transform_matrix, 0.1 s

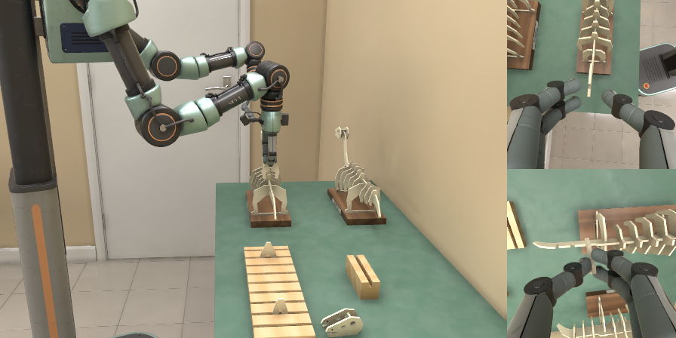R 492 -224 199, 5 10 -99, 34 93 11, 0, tips 0 -7 145, 12 8 147, -12 8 146. L 603 86 251, -12 -49 -86, -95 32 -5, 23, tips 0 21 145, 12 -20 146, -12 -20 146. Base. Camera -61 -1332 568, 39 87 -30, 91 -41 1
right matrix: -0.939 0.340 0.049 0.492 0.344 0.933 0.104 -0.224 -0.011 0.114 -0.993 0.199; gripper: 0.000; thumb: 0.000 -0.007 0.145; index: 0.012 0.008 0.147; middle: -0.012 0.008 0.146
left matrix: -0.300 -0.947 -0.115 0.603 -0.812 0.317 -0.490 0.086 0.501 -0.054 -0.864 0.251; gripper: 0.023; thumb: 0.000 0.021 0.145; index: 0.012 -0.020 0.146; middle: -0.012 -0.020 0.146
base: 0.000 0.000 0.000

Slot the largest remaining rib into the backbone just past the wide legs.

right matrix: -0.939 0.340 0.049 0.493 0.344 0.933 0.104 -0.225 -0.010 0.114 -0.993 0.199; thumb: 0.000 0.012 0.134; index: 0.012 -0.007 0.139; middle: -0.012 -0.007 0.139
left matrix: -0.299 -0.947 -0.116 0.604 -0.812 0.317 -0.491 0.086 0.501 -0.053 -0.864 0.250
base: -0.002 -0.001 0.000
